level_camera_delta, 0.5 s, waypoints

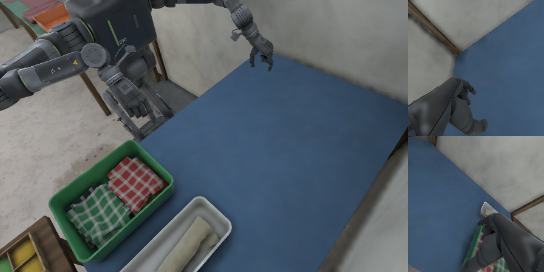R -273 538 536, 0 100 0, 74 0 -67, 69, tips 15 -10 124, 15 104 124, 7 44 74, -10 40 66, -21 39 59. L 183 633 862, 0 100 0, -85 0 53, 42, tips 15 -8 124, 15 -86 125, 6 -44 74, -10 -41 66, -21 -39 59. Base. Camera 740, -9 79 61, 99 12 0

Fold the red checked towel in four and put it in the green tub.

done
